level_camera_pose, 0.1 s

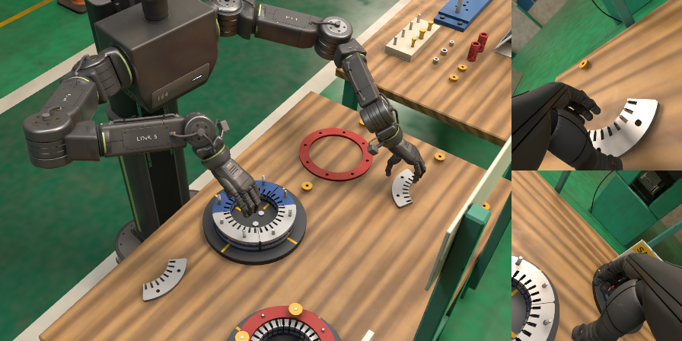R -39 972 836, 1 100 0, 83 -1 -56, 54, tips 13 6 105, 18 72 106, 4 72 105, -11 73 102, -23 75 91. L 385 1122 1049, -1 100 0, -96 -1 29, 58, tips 13 -4 105, 18 -74 105, 3 -75 105, -10 -75 102, -23 -74 92. Base. Camera 1172, -1 72 69, 100 1 0
R490743459501600500583499444054t500500500i500500500m500500500r500500500l500500500 L596781512499600500404499529058t500500500i500500500m500500500r500500500l500500500 B500500500

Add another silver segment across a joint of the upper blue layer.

R470734450500600500585500447053l499499501 L597784512500600500404500527058l499497499
